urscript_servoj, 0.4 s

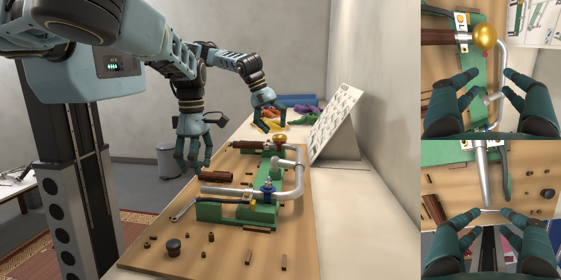R joints 92 29 -112 121 -99 73 10, 335 -70 135, 0 -1 -100, -11 -99 1, 32, tips 19 -24 131, 19 24 131, -19 23 131, -19 -24 131. L joints 71 67 -86 115 -119 67 52, 501 263 162, 37 -1 -93, 93 -2 37, 40, tips 18 28 131, 19 -28 131, -19 -28 131, -19 28 131. Torso joints 748. Base. Camera 565 -635 364, -30 92 -26, 95 30 -6
servoj([1.6088, 0.5096, -1.9469, 2.1199, -1.7331, 1.2691, 0.1702]) # right
rq_move(182) # right
set_thumb([0.019, -0.024, 0.131]) # right
set_index([0.019, 0.024, 0.131]) # right
set_middle([-0.019, 0.023, 0.131]) # right
set_ring([-0.019, -0.024, 0.131]) # right
servoj([1.2454, 1.1723, -1.4956, 2.0024, -2.0789, 1.1623, 0.9017]) # left
rq_move(165) # left
set_thumb([0.018, 0.028, 0.131]) # left
set_index([0.019, -0.028, 0.131]) # left
set_middle([-0.019, -0.028, 0.131]) # left
set_ring([-0.019, 0.028, 0.131]) # left
set_torso([0.748])
set_base([0.000, 0.000, 0.0000])

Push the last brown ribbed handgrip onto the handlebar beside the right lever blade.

servoj([1.5259, 0.1247, -1.8810, 1.8707, -1.7120, 1.2945, 0.2566]) # right
rq_move(179) # right
set_thumb([0.019, -0.025, 0.131]) # right
set_index([0.019, 0.025, 0.131]) # right
set_middle([-0.019, 0.025, 0.131]) # right
set_ring([-0.019, -0.025, 0.131]) # right
servoj([1.2452, 1.1799, -1.4933, 2.0043, -2.0776, 1.1608, 0.9071]) # left
set_base([0.000, 0.000, -0.0002])
